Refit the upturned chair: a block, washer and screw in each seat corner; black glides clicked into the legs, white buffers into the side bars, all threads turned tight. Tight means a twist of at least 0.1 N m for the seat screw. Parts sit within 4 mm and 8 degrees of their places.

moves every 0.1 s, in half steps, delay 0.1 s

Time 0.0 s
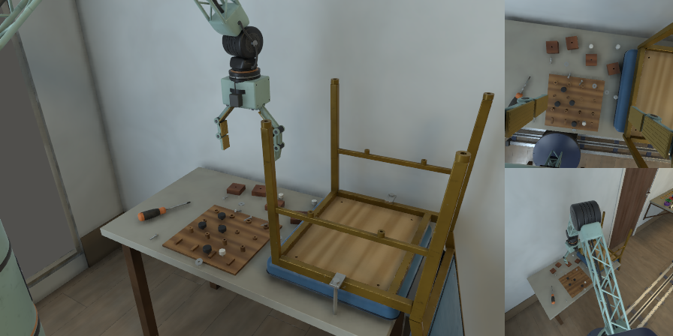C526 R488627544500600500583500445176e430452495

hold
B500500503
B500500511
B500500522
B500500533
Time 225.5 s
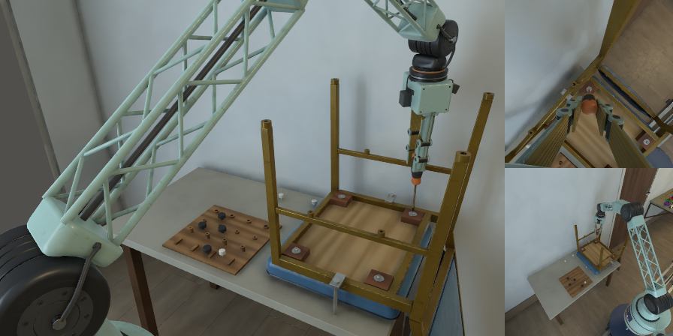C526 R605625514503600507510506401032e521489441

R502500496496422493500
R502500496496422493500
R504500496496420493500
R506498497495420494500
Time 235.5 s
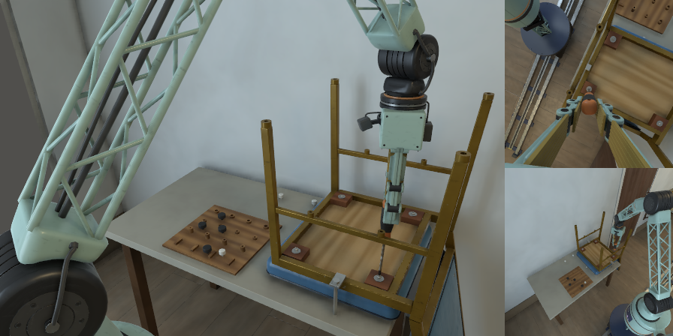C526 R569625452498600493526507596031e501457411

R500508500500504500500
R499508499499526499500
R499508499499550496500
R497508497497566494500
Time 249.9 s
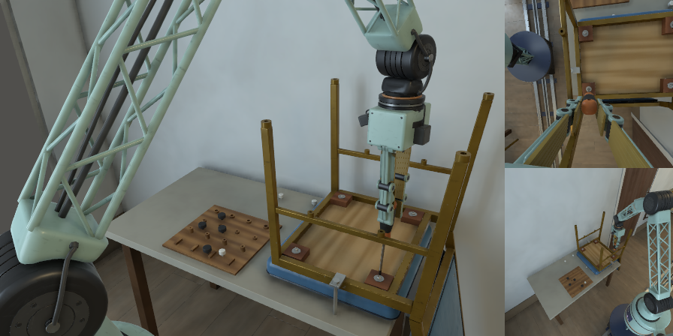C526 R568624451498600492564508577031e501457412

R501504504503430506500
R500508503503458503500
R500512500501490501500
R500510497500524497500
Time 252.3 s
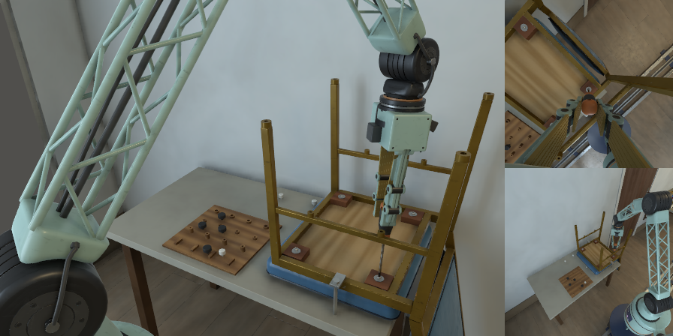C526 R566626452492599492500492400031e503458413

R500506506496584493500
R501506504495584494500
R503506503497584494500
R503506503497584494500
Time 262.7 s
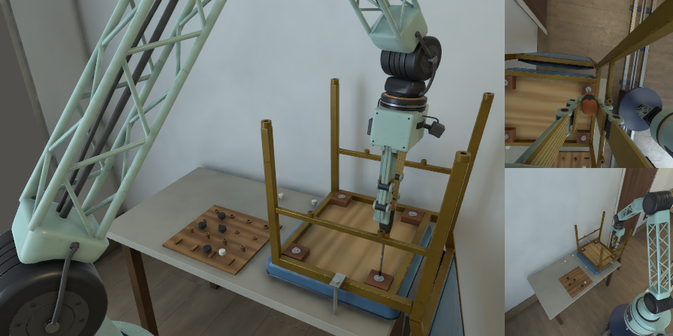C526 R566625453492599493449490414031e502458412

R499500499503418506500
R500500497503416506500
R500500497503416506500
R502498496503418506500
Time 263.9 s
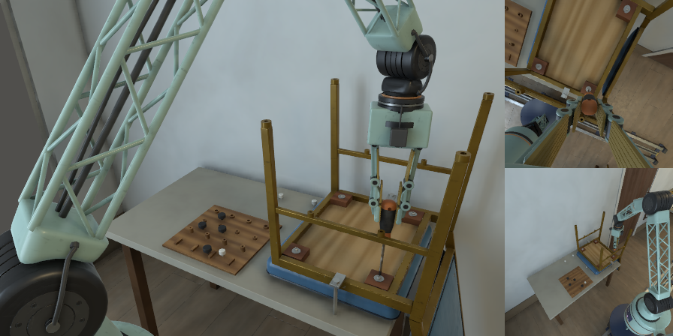C526 R567625451496599490598502480031e501457413

R503500500504420507500
R503500500505420506500
R504500502505422506500
R503498503504422504500
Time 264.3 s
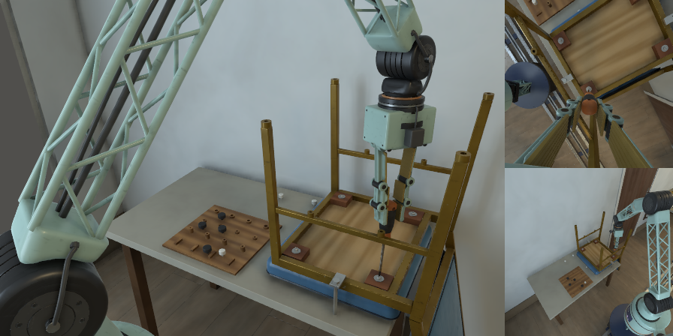C526 R568625451497600491591506540031e501457412

R503500503503420506500
R503500503503420506500
R503502503504422507500
R500504503505430506500
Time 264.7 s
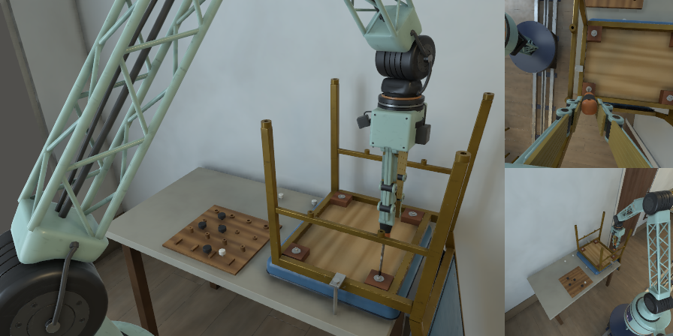C526 R568625452498600492551508585031e501457412

R501510501503458503500
R500512500500490500500
R500508500499524499500
R499506499499550496500
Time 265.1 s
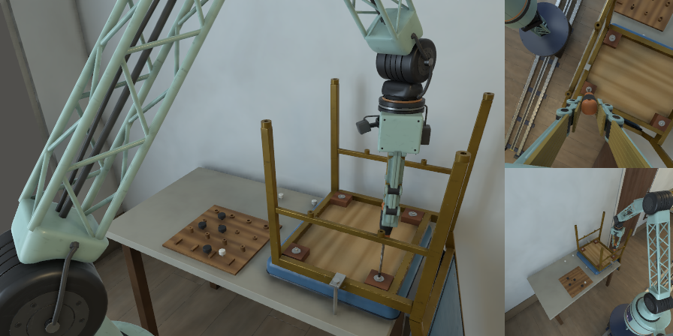C526 R568626452498600492531508595031e502457412

R499506496497566494500
R497506497497576494500
R497506497497580494500
R497506497497580494500
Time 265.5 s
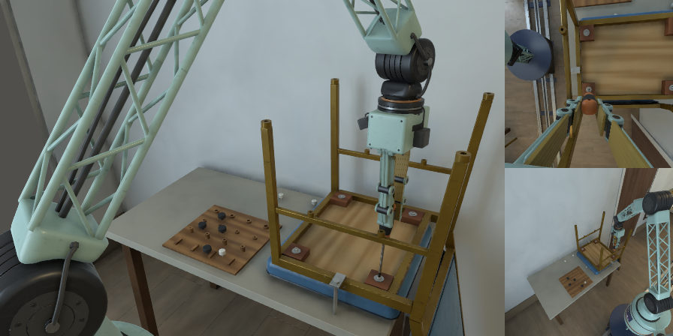C526 R568626451498600491573508567031e502457413

R497506497497580494500
R496506498497580494500
R497506500497580494500
R496506501496582493500
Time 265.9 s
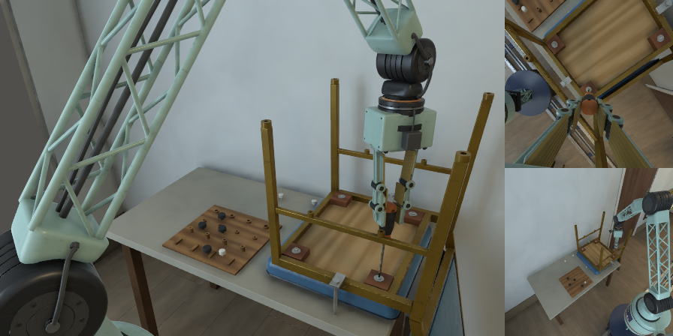C526 R567626451496599490599505514031e502458413

R497506500496582493500
R496506501497582494500
R496506498497584494500
R496506501496584493500
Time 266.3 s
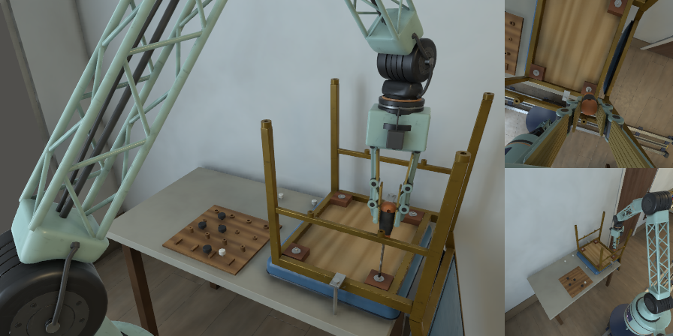C526 R567626451494599490589500454031e502458413

R496506501496584493500
R497506503496584493500
R499506501497584494500
R500506503497584494500
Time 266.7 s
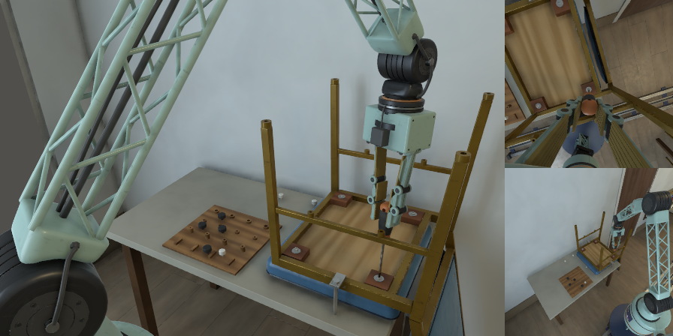C526 R566626452493599491545495411031e502458413

R498506504495582494500
R500506506495582494500
R500506506496584493500
R500506503497584494500
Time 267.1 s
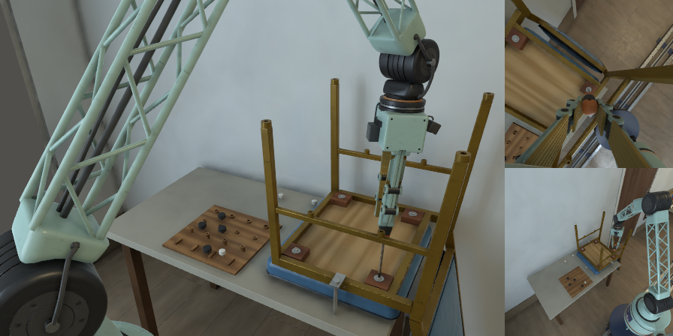C526 R566626453492599492484491402031e503459413

R501506504496584493500
R503506503496584493500
R503506503497582494500
R503506503497584494500
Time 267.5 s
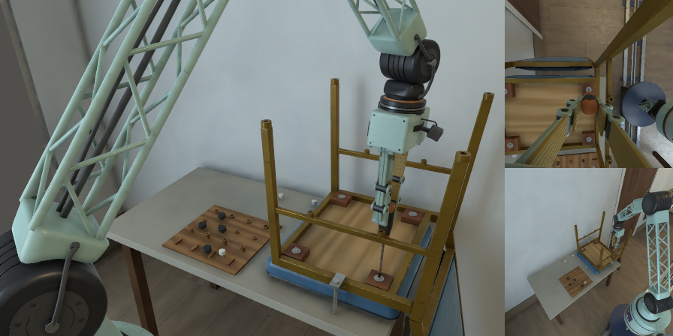C526 R566626453493599493434490425031e503458413

R503506503496584493500
R503506503496582493500
R503506500497580494500
R506506500497580494500
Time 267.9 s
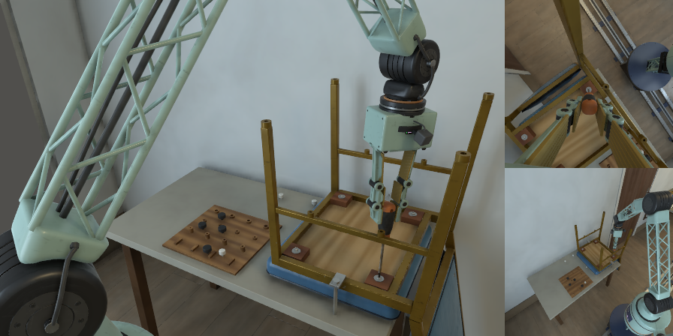C526 R567627454494600495401493485031e503458413

R504506499497580494500
R503506500497572494500
R501506499499542496500
R500506500
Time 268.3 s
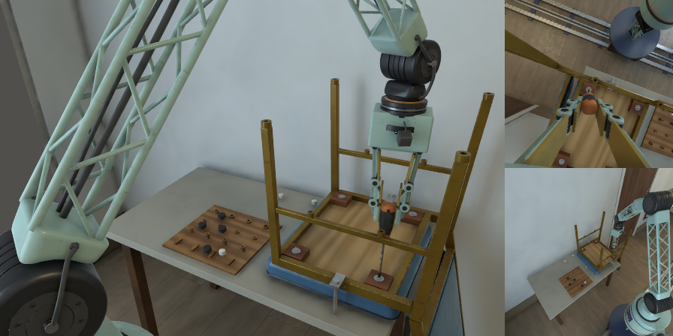C526 R568627454495600495408497538031e503458412

hold
R500506500500502500500
hold
hold
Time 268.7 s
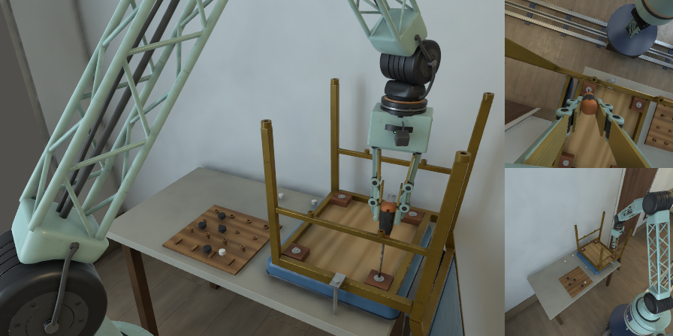C526 R568627454495600495409497540031e503458412

R499500499
R499494499501498499500
R499490499501488501500
R497490500501474501500
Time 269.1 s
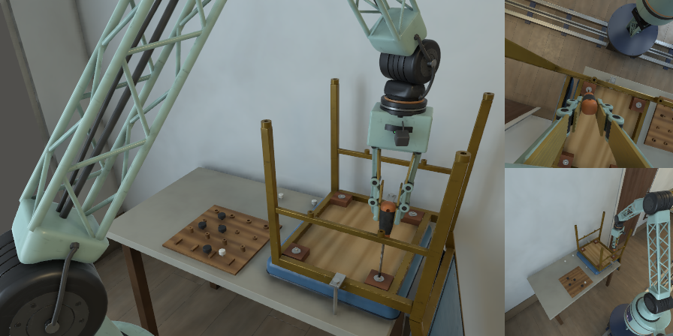C526 R568626454495600496408497538031e502458412

R497496500501458504500
R497498500501444504500
R499500501503432506500
R497500500503426506500
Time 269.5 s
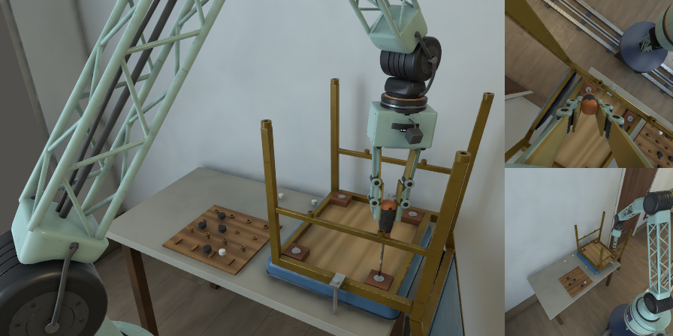C526 R567625454494600495401495510031e502457411

R496500498504422504500
R496500498505422506500
R497498497504422507500
R497500497503422506500
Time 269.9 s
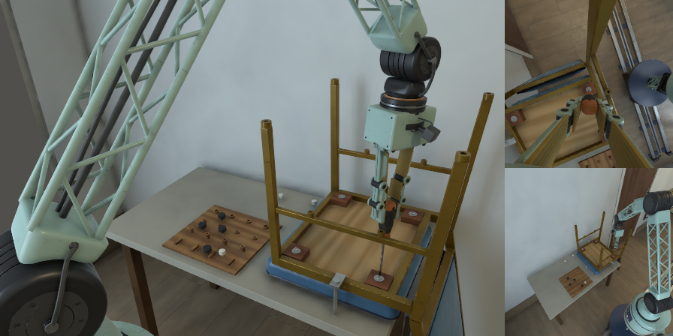C526 R566625453493600495416491447031e502457412

R497500497503420506500
R499500499503418506500
R500498497504416507500
R500498497504416507500
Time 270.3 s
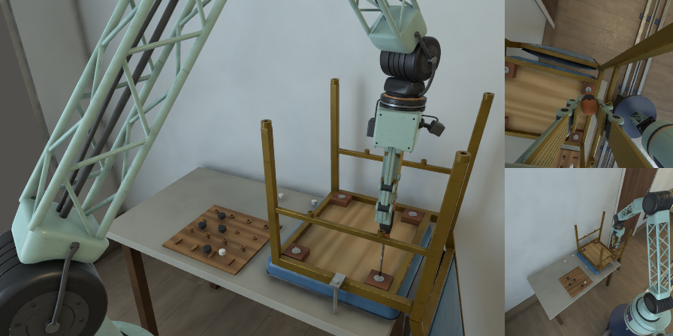C526 R566625453492599492463490407031e502458412

R499500496504418507500
R499500496503418506500
R502500496503416506500
R503498497504416504500
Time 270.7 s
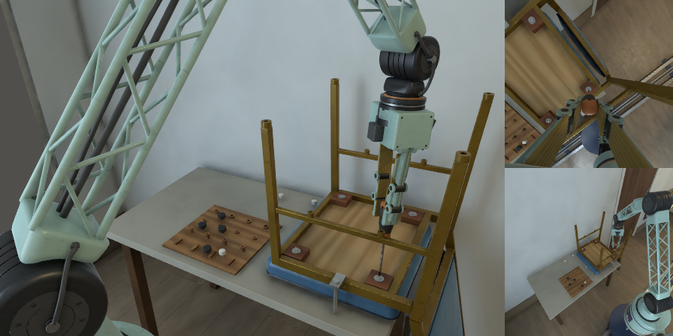C526 R566625452493599491527493404031e502458413

R503500497504418507500
R502498496504418507500
R503500497503418506500
R503500497504420504500
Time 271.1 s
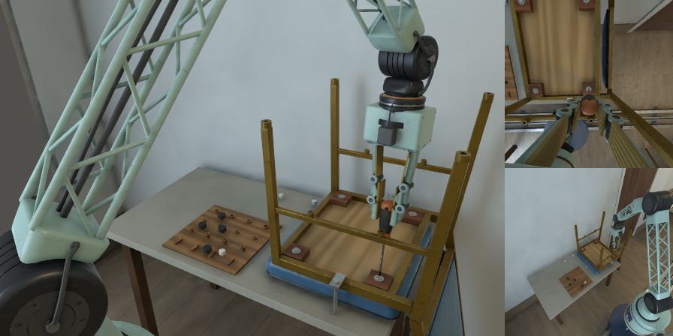C526 R566625451494599490579498439031e502458413

R504500499504420504500
R504500499503420506500
R503500500504422507500
R503500500504422507500
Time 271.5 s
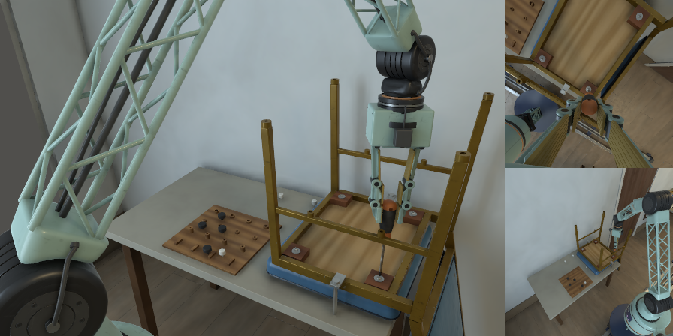C526 R567625451496599489600503496031e501457413

R503498500505420506500
R504498502504420504500
R504500502504422504500
R503502503503422506500
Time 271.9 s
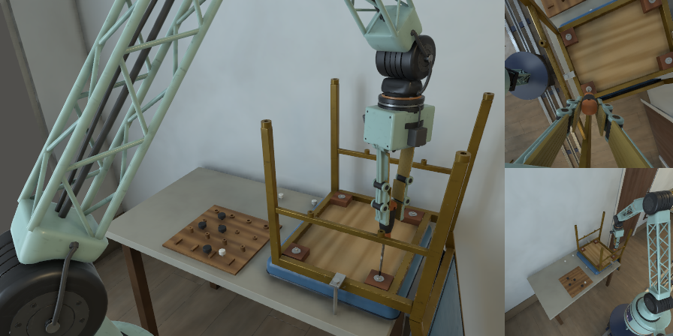C526 R568625451498600491584507554031e501457412

R503500503503420506500
R501500504505422506500
R500504503505430506500
R501510501503458503500
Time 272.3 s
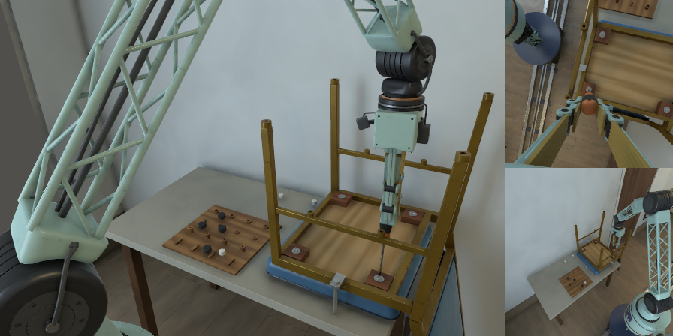C526 R568625452498600493539508592031e501457412

R501512501
R500508500500498500500
hold
R500506500
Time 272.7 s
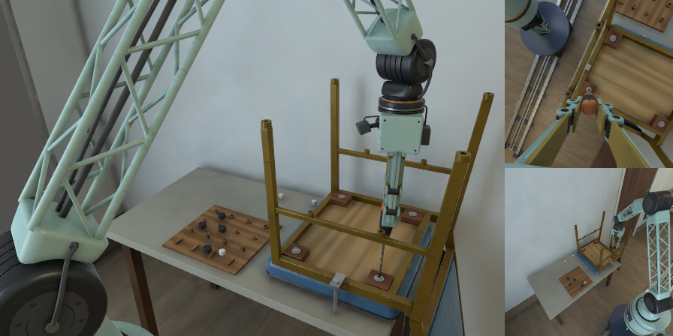C526 R568626452498600493527507596031e502457412

hold
R500506500500504500500
R499506499500526497500
R499506499499550496500
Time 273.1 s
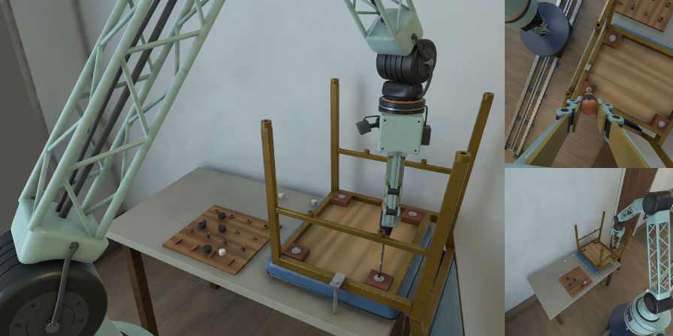C526 R568627452498600493530508595031e502458412

R499506499497568494500
R499506499497574494500
R497506497499562496500
R499506499499542496500
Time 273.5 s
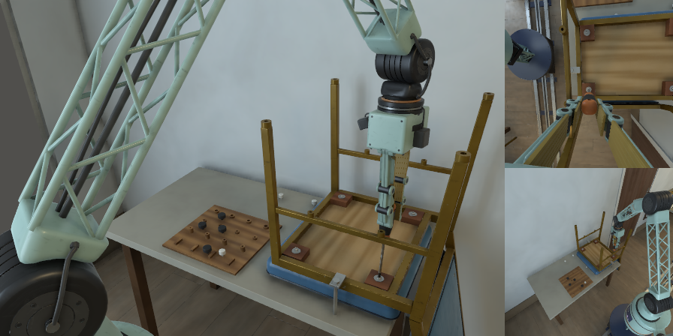C526 R568626452498600491572508569031e502458413

R499506499500530497500
R499506499500526497500
R499506499500528497500
R499506499499528499500
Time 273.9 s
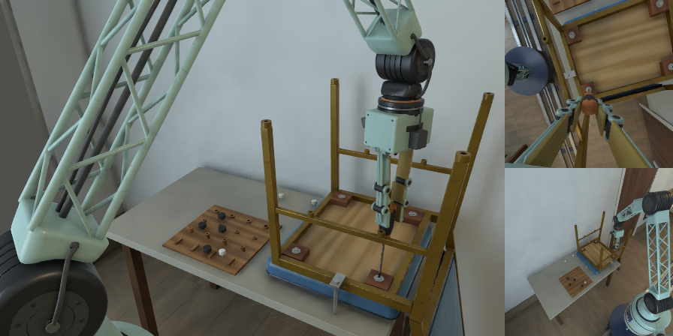C526 R568626451497600491586507551031e502458413

R499506499500534497500
R497506497499554496500
R496506498497572494500
R497506500495580494500
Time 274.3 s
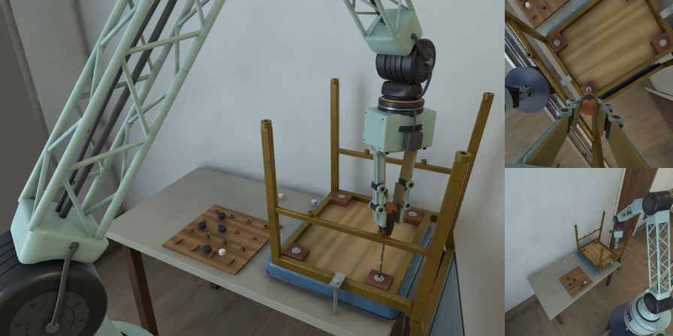C526 R567626451497599490598505520031e502458413

R494506500496582493500
R494506500496584493500
R496506498496582493500
R497506500497564494500
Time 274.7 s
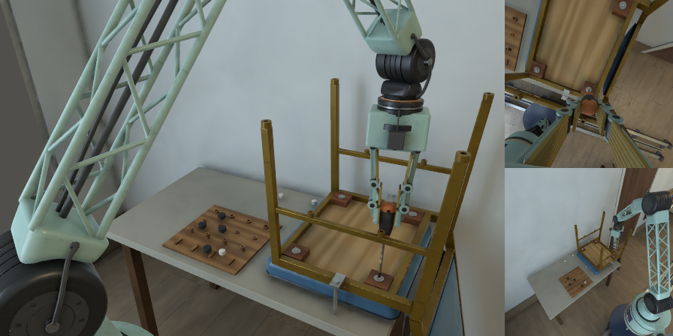C526 R566626451495599489591500459031e502458413

R499506499499542496500
R500506500499532499500
R500506500499530499500
R499506501499528496500
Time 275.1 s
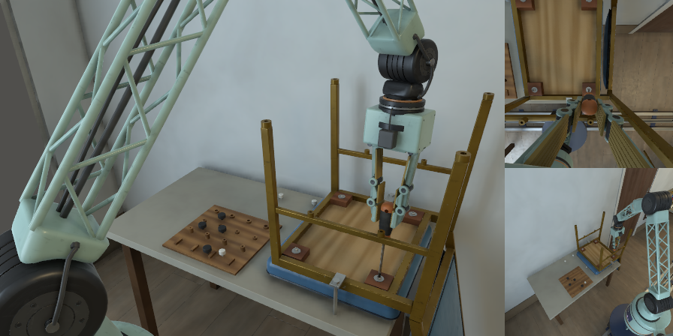C526 R566626451493599490574498433031e503458413

R497506500499528496500
R499506501497542497500
R499506501496564496500
R497506503497578494500
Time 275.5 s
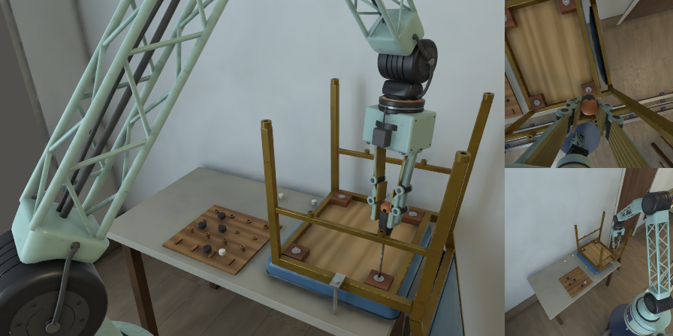C526 R566626452493599490552495415031e503458413

R497506503496584493500
R501500499501470501500
R503500497503434506500
hold
